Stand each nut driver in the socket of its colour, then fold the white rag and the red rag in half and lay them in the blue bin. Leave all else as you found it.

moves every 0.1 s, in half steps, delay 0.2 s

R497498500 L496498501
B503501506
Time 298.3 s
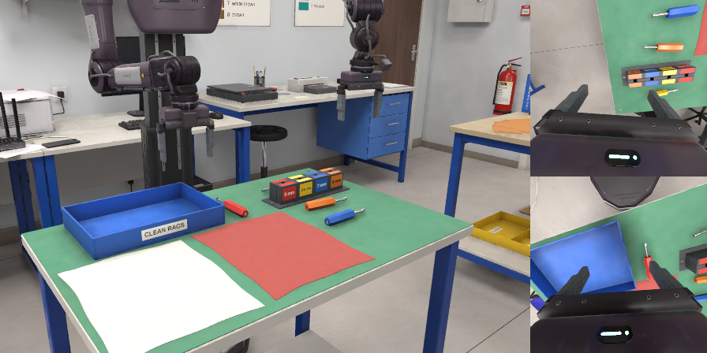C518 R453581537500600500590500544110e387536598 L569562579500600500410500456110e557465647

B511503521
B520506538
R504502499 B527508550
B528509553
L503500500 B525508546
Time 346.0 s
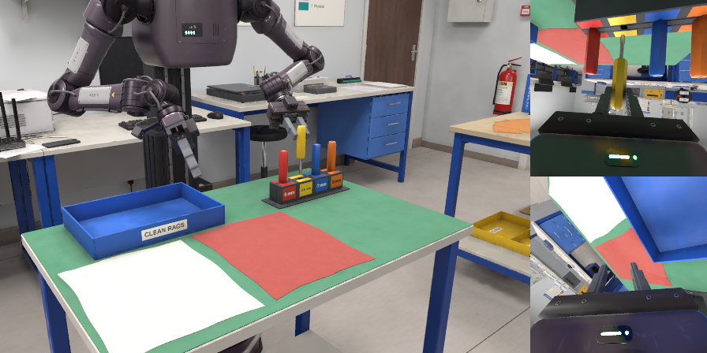C518 R464579503544571444502561579042e364550581 L527572560533547418593500537025e540531686

hold
hold
L498500504
hold
L499498503
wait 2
L498502501
L498506501
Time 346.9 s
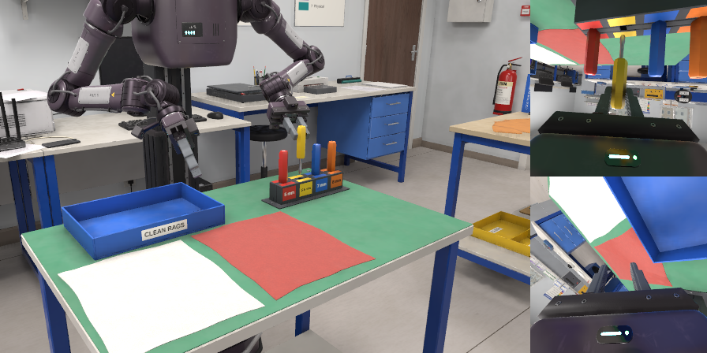C518 R464579503544571444502561579042e364550581 L527572561533547418593500537025e541531686

L498514504
L498520504
L498528501
L498536501
L499540503
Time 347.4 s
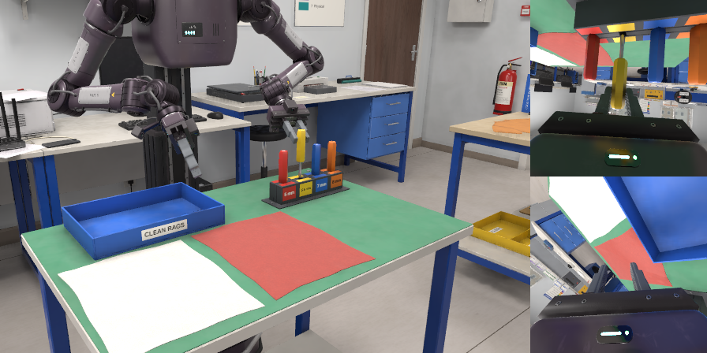C518 R464579503544571444502561579042e364550581 L527576561533547418593500537025e539532686

L499538503
L498528501
L498518501
hold
hold
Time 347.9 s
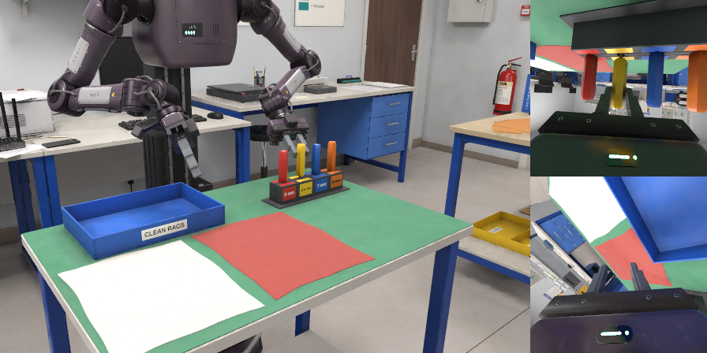C518 R464579503544571444502561579042e364550581 L527585561533547418593500537025e537535685

hold
R512498489493498507500 L498498501500500500517
R529498475485496517504 L498498504
R545498460482494527500 L495490511
R557494452482496534500e563492372 L490482521
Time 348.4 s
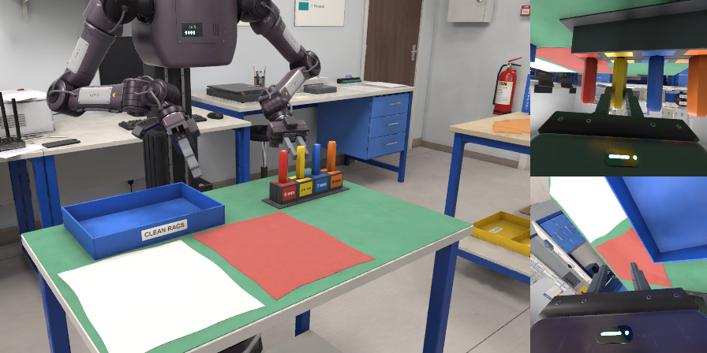C518 R466579501541570442499564577042e365549572 L527586561533547418593500537025e537535685

R564488452492498537500 L484466533501498504500
R569482455504502541500 L481448532497496509503
R572472463516500538500 L483436507496488522500
R568466468525496534500 L491426472495480535500
R561464475534490525500 L493418444492476544500
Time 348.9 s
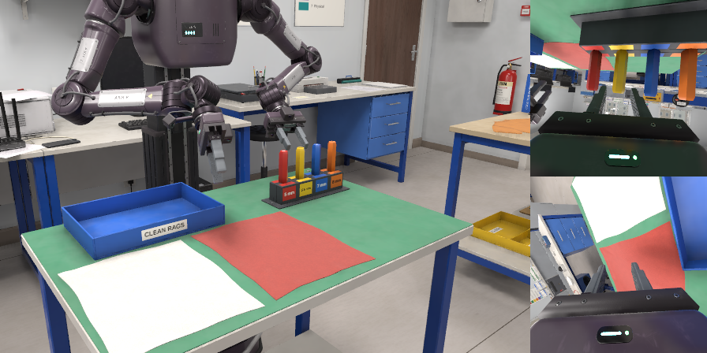C518 R483577488517577439474564573046e392549547 L524577567532548418592506539043e539530689

R554462480538484517500 L494418431491474550503
R546462486540482512500 L499430428495472549500
R543462488538482510500 L510450430499470544500
R543460488538480510500 L529476429504464541500e405598393
R543460488538480510500 L543504425511458541500e396584358
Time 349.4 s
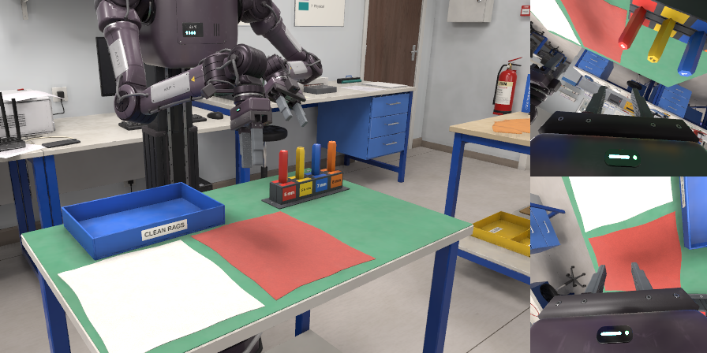C518 R499567481506595470454529584046e429544548 L524557550529557423568544558046e532544674

R535466491533484509500 L551518419518456541500e402554339
R523476494523490506500 L550522420520458540500e427518339
R511486498512494504500 L544518429520458537500e458490354
L541510443522456536500
R498496504 L538502460523456533500
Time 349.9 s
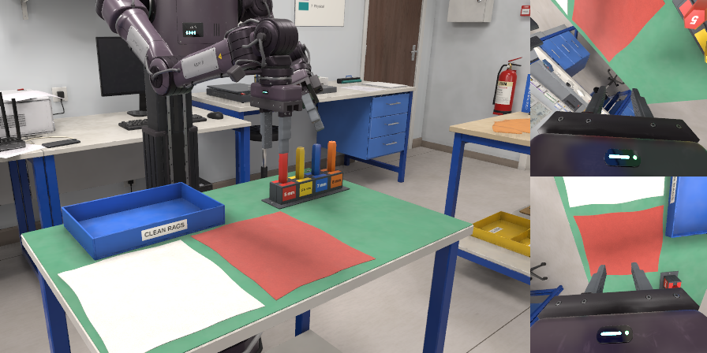C518 R509559479500600500441500580046e447526541 L538559528530578445520551584046e511555635

L534496472526458531500
L534492479528458530500
L534492479525460529500
L534492479525460529500
L531492481525460529500
